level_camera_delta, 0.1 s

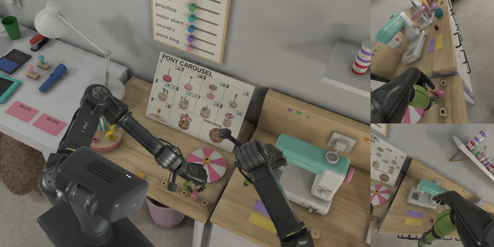R 244 968 603, 0 100 0, 72 0 70, 96, tips 15 -12 123, 21 106 124, 4 106 125, -13 107 122, -28 104 102. L 74 1288 713, 0 100 -1, -100 0 -2, 7, tips 15 -31 125, 16 -62 125, 6 -43 74, -10 -40 66, -21 -39 60. Base. Camera 1329, 2 78 62, 100 -3 0

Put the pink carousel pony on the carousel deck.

R500500500 L500506499500500500499t500500500i500500500m500500499r500500499l500500500 B500500500
